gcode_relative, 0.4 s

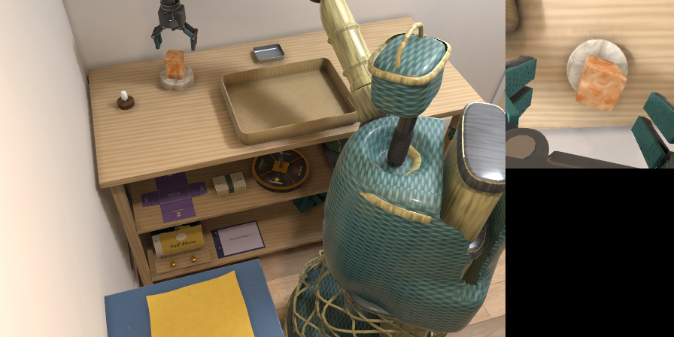R 819 -468 161, -1 1 -100, 98 18 -1, 112. Base. Camera 167 898 1201, 18 -64 -75, -96 -26 0

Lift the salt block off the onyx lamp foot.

G91 G1 X5.8 Y-2.3 Z-3.4
